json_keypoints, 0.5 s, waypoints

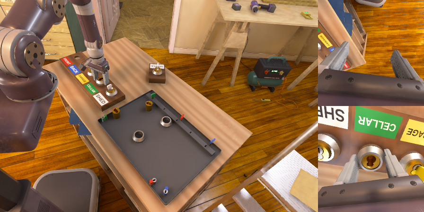R 430 -298 860, 0 0 -100, 54 84 0, 57. L 346 59 1100, 0 0 -100, 0 100 0, 94. Base. Camera -358 -466 1555, 64 -13 -76, -11 -99 7
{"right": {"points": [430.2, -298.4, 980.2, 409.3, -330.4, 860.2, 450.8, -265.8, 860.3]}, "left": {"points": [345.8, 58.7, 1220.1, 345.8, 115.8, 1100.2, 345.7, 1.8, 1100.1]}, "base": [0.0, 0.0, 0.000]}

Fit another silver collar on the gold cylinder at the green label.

{"right": {"points": [430.3, -298.3, 970.0, 412.5, -325.6, 850.0, 447.8, -270.6, 850.1]}, "left": {"points": [345.2, 58.7, 1220.3, 345.3, 115.6, 1100.2, 345.3, 1.6, 1100.3]}, "base": [0.0, -0.1, 0.001]}
